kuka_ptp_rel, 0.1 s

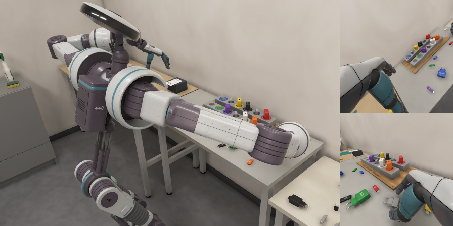R joints 89 67 -97 87 139 -35 -32, 668 -334 36, -25 51 -82, 90 44 0, 32, tips 21 22 154, 21 94 155, 9 55 93. L joints 67 95 -42 131 79 -57 28, 535 397 326, 0 0 -100, -97 26 0, 119, tips 22 14 152, 30 -130 154, 6 -130 154. Torso joints 498. Base. Camera -432 -1093 1008, 49 72 -50, 79 -61 -9

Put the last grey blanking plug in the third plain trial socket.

R: PTP_REL {A1 -0.66, A2 -0.43, A3 0.39, A4 -0.66, A5 0.30, A6 -0.18, A7 -0.76}
R: GRIP(32.3)
